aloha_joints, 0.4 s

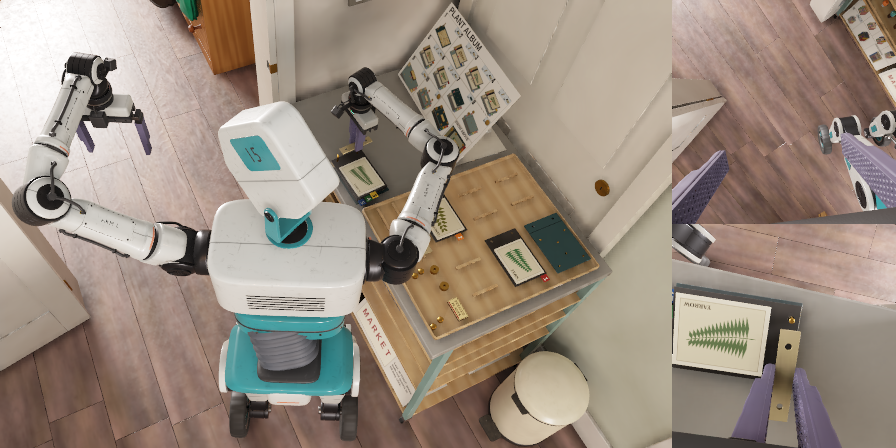R joints 93 26 -89 69 -89 93 -77, 568 -165 69, 0 0 -100, 86 51 0, 21. L joints 11 134 4 98 136 -98 9, 324 433 313, 0 0 -100, 0 -100 0, 128. Torso joints 314. Base. Camera -583 -67 1476, 52 -3 -85, 2 -100 4
[0.184, 2.337, 0.077, 1.705, 2.367, -1.714, 0.151, 1.00, 1.615, 0.447, -1.549, 1.211, -1.552, 1.624, -1.342, 0.16, 0.314, 0.000, 0.000, 0.000]

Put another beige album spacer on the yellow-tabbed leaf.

[0.183, 2.337, 0.078, 1.705, 2.367, -1.714, 0.152, 1.00, 1.609, 0.432, -1.549, 1.273, -1.552, 1.619, -1.265, 0.09, 0.314, 0.000, 0.000, 0.000]
